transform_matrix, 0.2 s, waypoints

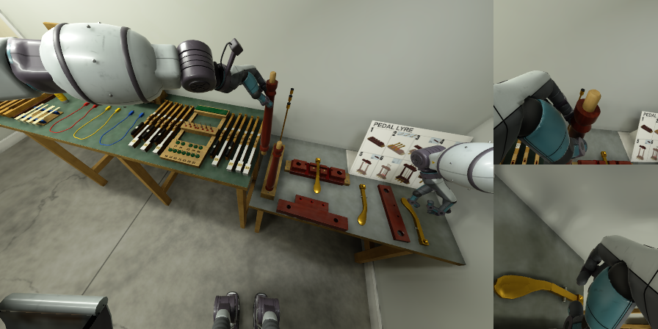R 452 -770 76, -44 25 -86, -55 -83 4, 16, tips 24 33 133, 25 84 135, 9 54 93. L 657 -52 478, -6 -73 -68, -100 7 1, 10, tips 22 -37 153, 23 -79 154, 9 -56 79. Base. Camera 155 3 790, 59 2 -81, 3 -100 0
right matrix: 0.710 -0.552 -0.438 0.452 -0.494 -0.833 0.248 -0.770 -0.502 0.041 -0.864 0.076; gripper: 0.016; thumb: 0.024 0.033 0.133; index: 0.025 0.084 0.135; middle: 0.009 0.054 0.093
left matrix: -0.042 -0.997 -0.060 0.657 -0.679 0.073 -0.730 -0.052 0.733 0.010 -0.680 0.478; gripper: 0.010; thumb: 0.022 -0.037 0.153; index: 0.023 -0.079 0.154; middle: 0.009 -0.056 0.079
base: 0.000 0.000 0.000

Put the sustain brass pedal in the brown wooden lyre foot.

right matrix: 0.775 -0.423 -0.470 0.442 -0.389 -0.905 0.172 -0.787 -0.498 0.050 -0.866 0.065
left matrix: -0.042 -0.997 -0.060 0.657 -0.679 0.073 -0.730 -0.052 0.732 0.010 -0.681 0.478; gripper: 0.000; thumb: 0.025 -0.060 0.146; index: 0.027 -0.055 0.146
